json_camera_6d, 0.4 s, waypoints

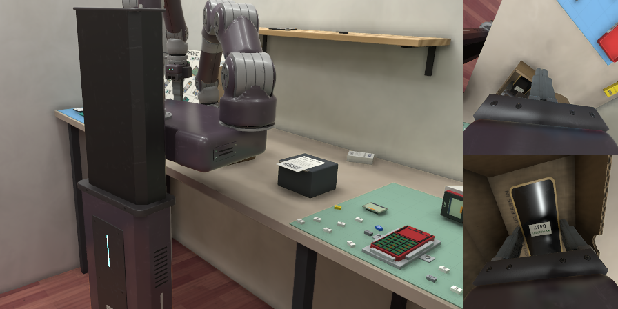R -54 -19 1502, 12 97 21, -78 22 -59, 75. L -186 -193 1574, -2 95 30, 36 -28 89, 0. Base. Camera 1306, 2 -95 -30
{"right": {"position": [-0.054, -0.019, 1.502], "rotation": [0.614, 0.091, -0.784, -0.780, 0.223, -0.585], "gripper": 0.075}, "left": {"position": [-0.186, -0.193, 1.574], "rotation": [-0.935, -0.121, 0.334, 0.355, -0.277, 0.893], "gripper": 0.000}, "base": [0.000, 0.000, 0.000]}

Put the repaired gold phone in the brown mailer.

{"right": {"position": [-0.054, -0.019, 1.501], "rotation": [0.614, 0.089, -0.784, -0.780, 0.221, -0.585], "gripper": 0.086}, "left": {"position": [-0.186, -0.193, 1.574], "rotation": [-0.935, -0.121, 0.334, 0.355, -0.277, 0.893], "gripper": 0.005}, "base": [0.000, 0.000, 0.000]}
